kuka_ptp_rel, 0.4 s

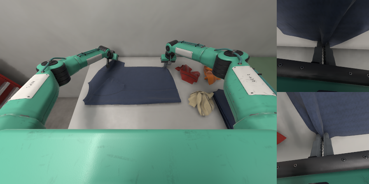R joints 78 21 -104 48 90 -64 28, 784 -236 815, 11 0 -99, -2 100 0, 5. L joints 71 21 -93 44 80 -33 8, 878 205 818, 57 -21 -79, 33 94 -1, 5. Torso joints 676. Base. Head 0 58. Camera 124 0 1452, 53 0 -85, 0 -100 0

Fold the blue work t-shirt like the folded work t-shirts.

R: PTP_REL {A1 0.15, A2 0.24, A3 0.02, A4 0.56, A5 -0.15, A6 -0.10, A7 0.34}
R: GRIP(6.0)
L: PTP_REL {A1 0.31, A2 0.50, A3 -0.16, A4 1.06, A5 -0.58, A6 -0.24, A7 0.94}
L: GRIP(6.4)
